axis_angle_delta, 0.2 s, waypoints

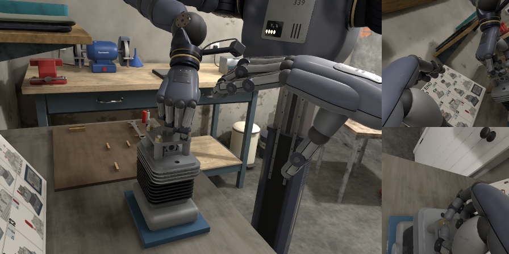R 492 -3 1057, -1 0 -100, 82 58 0, 0, tips 18 36 105, 18 60 108, 7 43 66, -10 40 59, -21 40 53. L 594 196 1166, 3 -65 -76, -4 76 -65, 96, tips 15 12 123, 21 -106 124, 4 -107 125, -13 -107 121, -28 -103 103. Base. Camera 895 335 1286, -72 -58 -36, -65 76 7

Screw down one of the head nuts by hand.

right position: -0.1 0.0 -0.1; rotation: 0.00 0.00 -1.00 26.5; gripper: 0.0; thumb: 0.0 0.6 -0.2; index: 0.1 -0.8 -0.4; middle: 0.0 0.1 -0.2; ring: -0.1 0.0 -0.1; little: 0.0 0.0 -0.1
left position: 0.0 0.0 0.0; thumb: 0.0 -0.1 0.1; index: 0.0 0.0 0.0; middle: 0.0 0.1 0.0; little: 0.0 -0.2 0.0
base: 0.0 0.0 0.0
